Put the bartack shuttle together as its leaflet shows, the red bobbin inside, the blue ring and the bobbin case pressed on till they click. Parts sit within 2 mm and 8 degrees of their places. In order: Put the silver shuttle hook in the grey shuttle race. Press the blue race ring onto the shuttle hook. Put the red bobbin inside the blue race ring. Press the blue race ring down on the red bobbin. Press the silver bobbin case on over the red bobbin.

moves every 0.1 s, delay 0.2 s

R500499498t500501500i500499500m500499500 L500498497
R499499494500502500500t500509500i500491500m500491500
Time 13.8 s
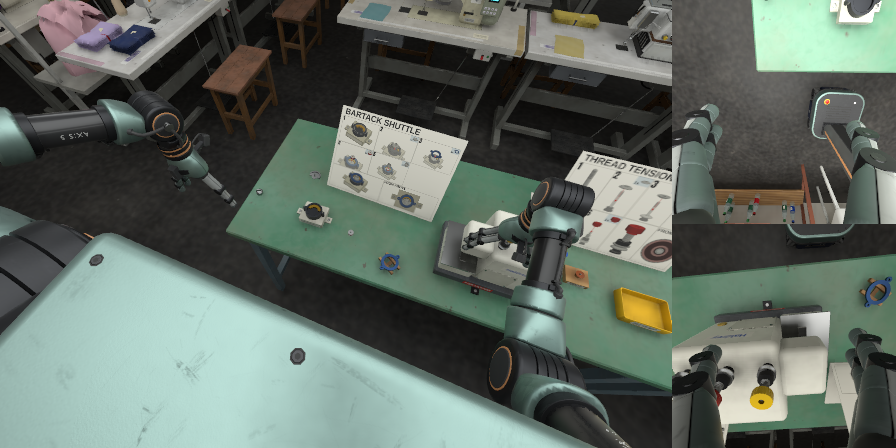C560 R605665319500600500408500539126t500425646i512574647m488574647e575619247 L421646353500600500592500461126t500575645i512426647m488426647e378555293

R496499488500504500500t500512500i500488500m500488500
R492500476500510500500t500511500i500489500m500489500
R487501462500516500500t500508499i500490499m500490499
R485505453501524501500t500506500i500489500m500489500
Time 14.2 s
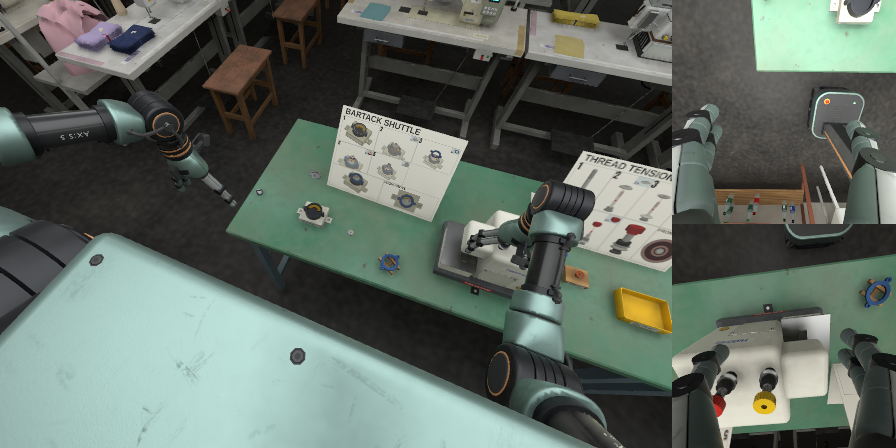C560 R604665316500600500410500543112t500435646i512563647m488563647e574620245 L421646352500600500592500461126t500575645i512426647m488426647e378555293

R486511451503531503500t500506500i500489500m500489500
R488520451504538504500t500506500i500488500m500488500
R491526456505541504500t500507500i500489500m500489500 L500498498
R492528460505542504500t500508500i500496500m500496500
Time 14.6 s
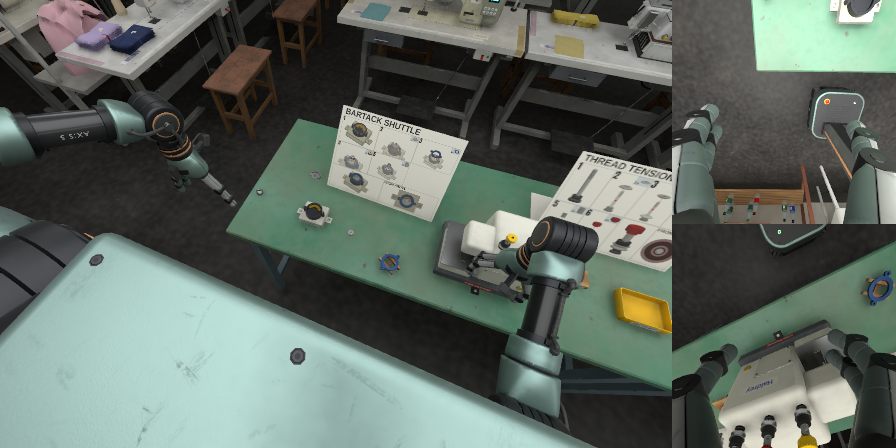C560 R598668298499600503431497573091t500443646i512551647m488551647e570627228 L421646352500600500592500461126t500575645i512426647m488426647e379555293

R493527464506541503500t500508500i500495500m500495500
R494522471505533502500t500509500i500496500m500496500
R496516478503524501500t500498500i500499500m500499500 Le500496502
R498508488502513501500t500508499i500491499m500491499
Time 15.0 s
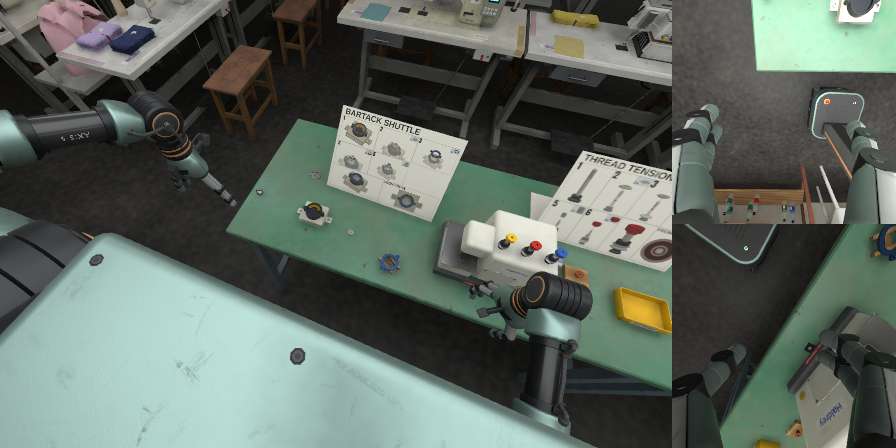C560 R595679283498599512482488598074t500452646i512543647m488543647e567629205 L421646353500600500592500461126t500575645i512426647m488426647e378556293

R500503495501505500500t500502500i500499500m500499500
Rt500504500
Rt500502500
hold
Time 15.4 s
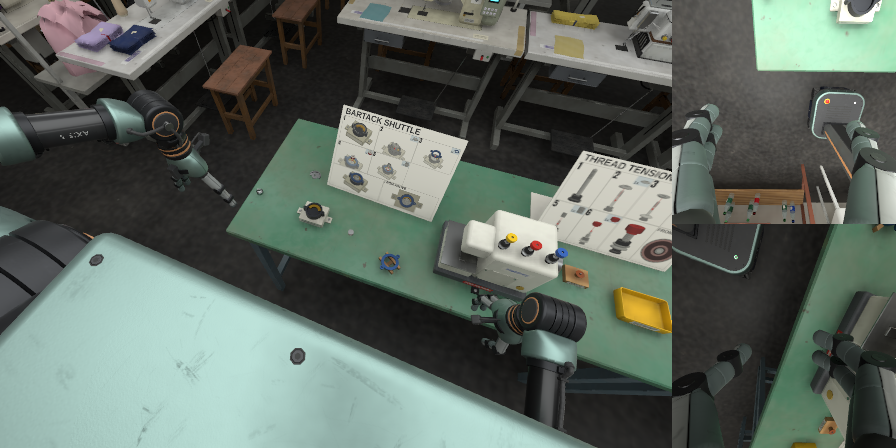C560 R594682279500599514499486599064t500457646i512538647m488538647e566628197 L421645353500600500592500461126t500575645i512426647m488426647e378555294

hold
hold
R500499497
hold
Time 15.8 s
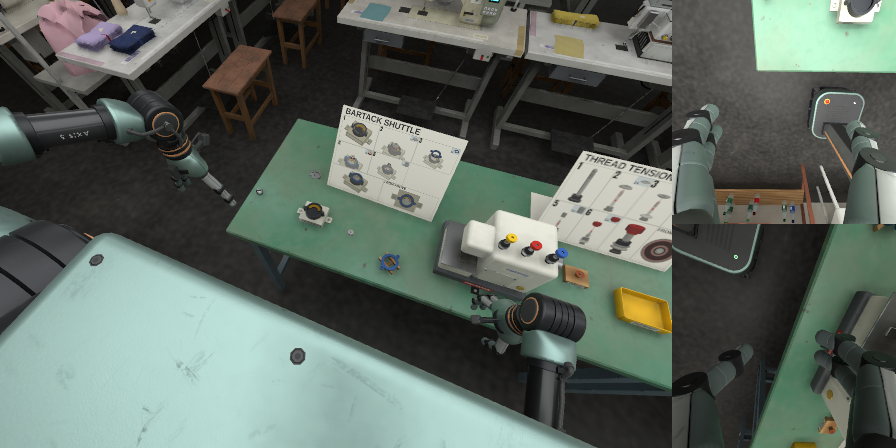C560 R594682279500599514499486599064t500459645i512540647m488540647e566628197 L421645353500600500592500461126t500575645i512426647m488426647e378555294

hold
hold
B501501501
B505504508
B513510519
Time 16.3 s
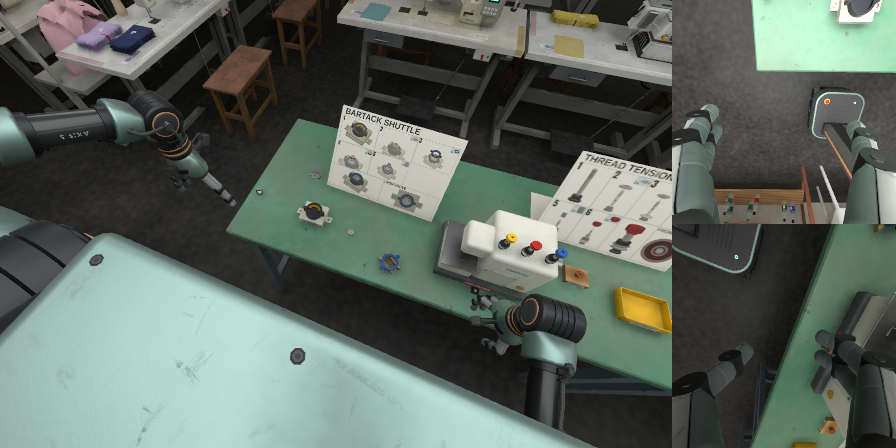C560 R594682279500599514499486599064t500459645i512540647m488540647e566628196 L421645353500600500592500461126t500575645i512426647m488426647e378555294

B522518533
B531526545
B538533556
B544539566
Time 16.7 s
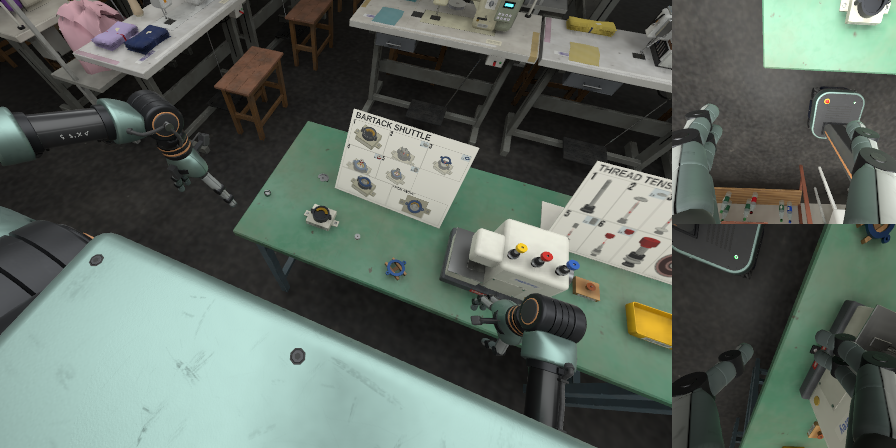C560 R593682280500599515499485599064t500459645i512540647m488540647e565629202 L421644354500600500592500461126t500575645i512426647m488426647e375555296

B548543574
R498499500 B549545576
B551546579
B551547580
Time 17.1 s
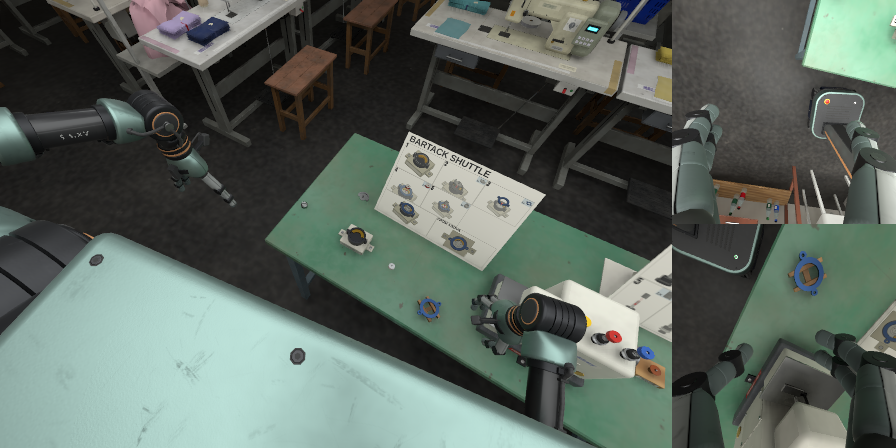C560 R593682279500599514499486599064t500459645i512540647m488540647e565628196 L421645353500600500592500461126t500575645i512426647m488426647e378555293

B551546579
B546542572
B542537565
B536532556
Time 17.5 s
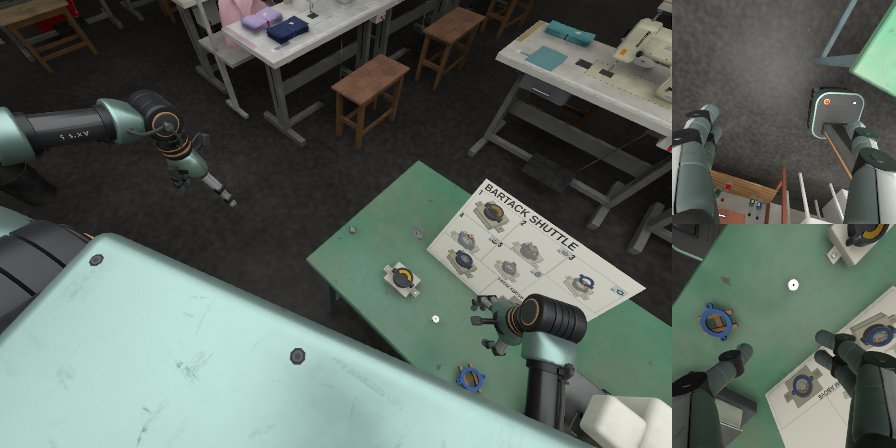C560 R593682279500599514499486599064t500459645i512540647m488540647e565628196 L421645353500600500592500461126t500575645i512426647m488426647e378555293

B530525544
B521517531
B512510519
hold
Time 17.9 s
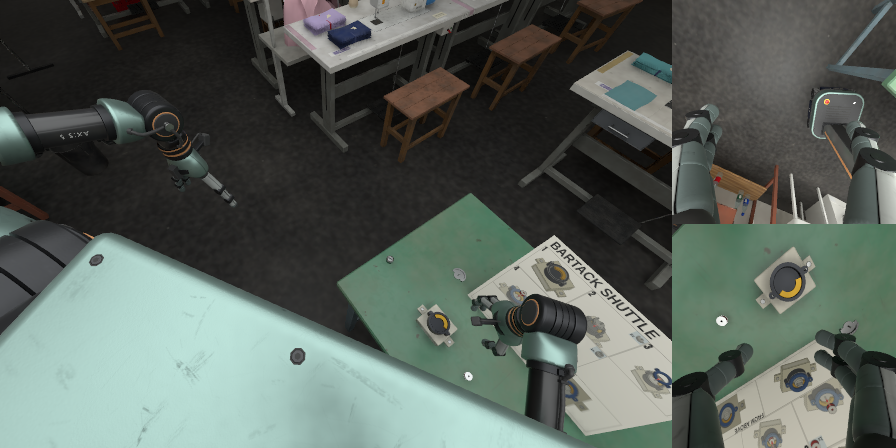C560 R594682278500599514499486599064t500459645i512540647m488540647e567628194 L422646352500600499592499461126t500575645i512426647m488426647e379555292

hold
hold
hold
hold
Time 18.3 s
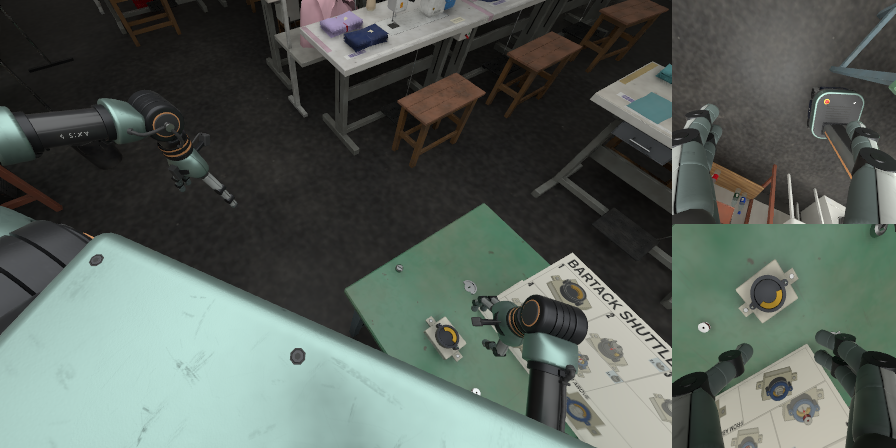C560 R594682278500599514499486599064t500459645i512540647m488540647e567628195 L422645352500600500592500461126t500575645i512426647m488426647e379555293

hold
hold
hold
hold
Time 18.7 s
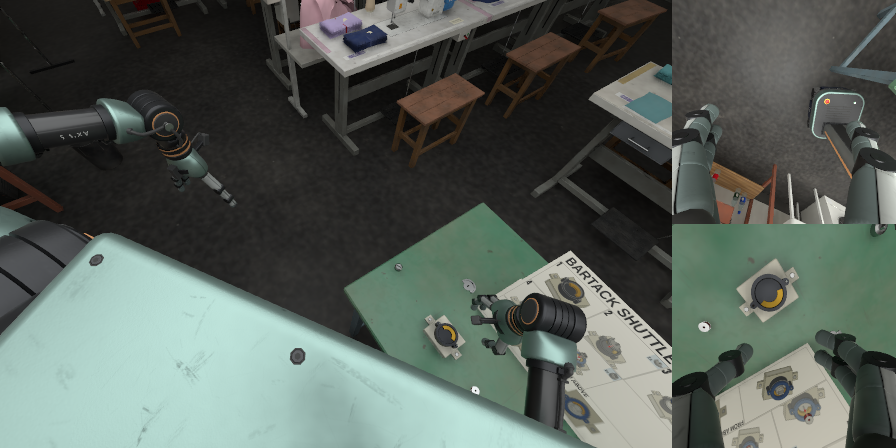C560 R594682279500599514499486599064t500459645i512540647m488540647e566628196 L421645353500600499592500461126t500575645i512426647m488426647e378555293

hold
R503503505500506500500
R507507515500514500500
R513513528500526500500
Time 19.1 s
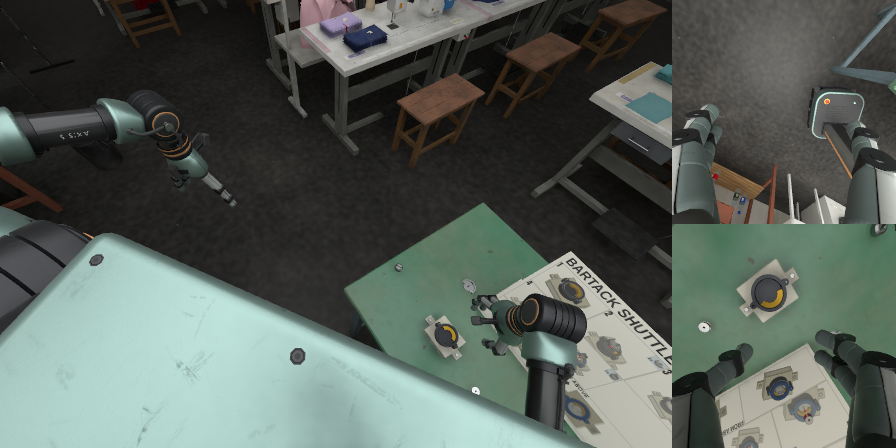C560 R594682279500599514499486599064t500459645i512540647m488540647e566628196 L421645353500600500592500461126t500575645i512426647m488426647e378555294

R519519539500537500500
R521523546500544500500
R522523548500546500500
R522522546501545500500
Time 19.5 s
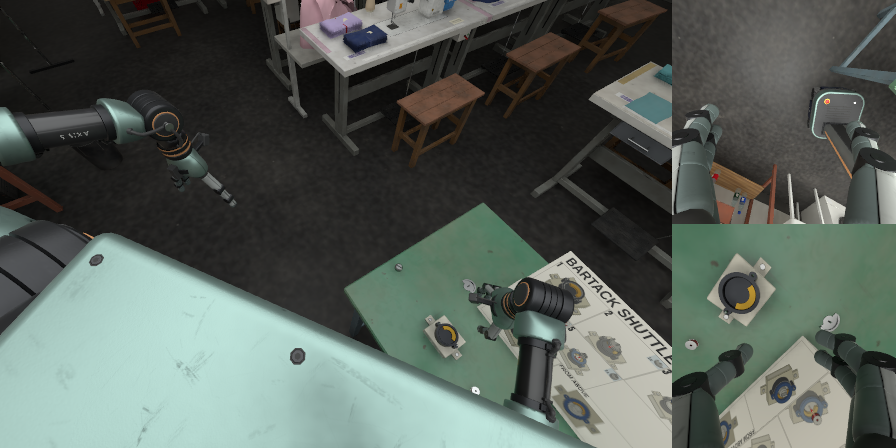C560 R599687289504599513531486594064t500459645i512540647m488540647e566630208 L421645353500600500592500461126t500575645i512426647m488426647e379555294

R521520543501542499500
R516515532501533499500
R510509520501521500500
R505504508501510500500
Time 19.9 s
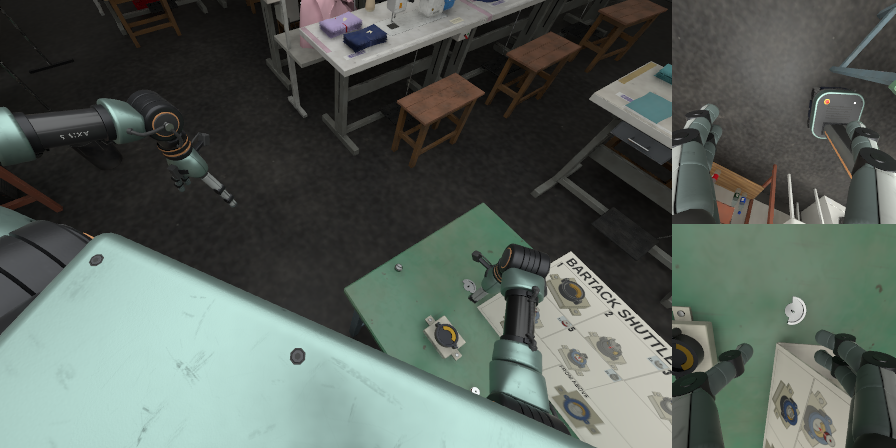C560 R608698310512599507584487552064t500459645i512540647m488540647e571625236 L421645353500600500592500461126t500575645i512426647m488426647e378555293

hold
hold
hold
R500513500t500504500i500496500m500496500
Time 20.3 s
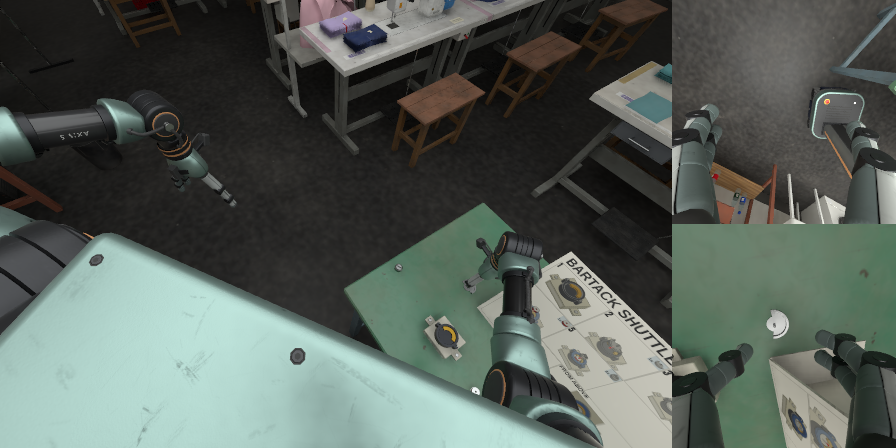C560 R610700314512599506590486540064t500459645i512540647m488540647e572623239 L421645353500600500592500461126t500575645i512426647m488426647e378555293

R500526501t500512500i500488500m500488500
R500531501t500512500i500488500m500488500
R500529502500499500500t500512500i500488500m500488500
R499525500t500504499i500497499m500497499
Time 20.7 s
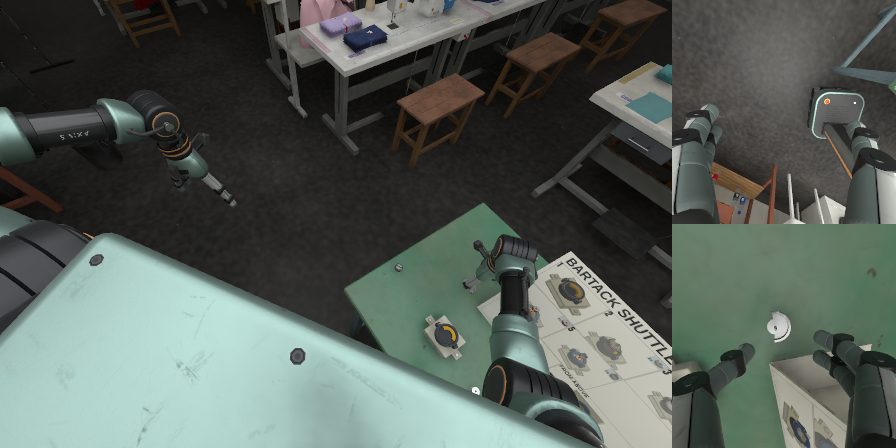C560 R610705314512599506590486541056t500463646i512536647m488536647e573622241 L421645353500600500592500461126t500575645i512426647m488426647e378555294

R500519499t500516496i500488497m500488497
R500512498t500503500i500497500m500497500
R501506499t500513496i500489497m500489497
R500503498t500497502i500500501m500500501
